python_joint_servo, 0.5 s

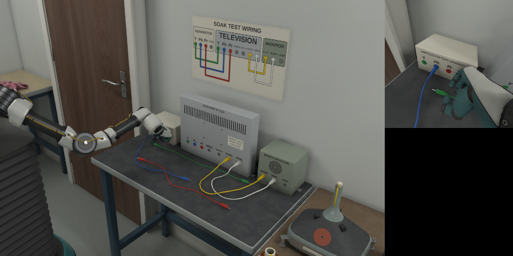R joints 39 41 66 61 -67 -2, 598 -473 816, 9 42 -90, 99 -14 3, 10, tips 18 29 107, 18 65 108, 6 43 74, -10 40 66, -22 39 59. Torso joints 272. Base. Camera -684 -1502 1703, 75 48 -44, 54 -84 0
arm.servo_j([0.675, 0.707, 1.150, 1.067, -1.169, -0.035])
arm.gripper.move(0.010)
arm.move_thumb(0.018, 0.029, 0.107)
arm.move_index(0.018, 0.065, 0.108)
arm.move_middle(0.006, 0.043, 0.074)
arm.move_ring(-0.010, 0.040, 0.066)
arm.move_little(-0.022, 0.039, 0.059)
torso.move(0.272)
base.move(0.000, 0.000, 0.000)

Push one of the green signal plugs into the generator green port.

arm.servo_j([0.701, 0.664, 1.086, 1.052, -1.158, -0.098])
arm.move_index(0.017, 0.064, 0.107)
arm.move_little(-0.021, 0.039, 0.059)
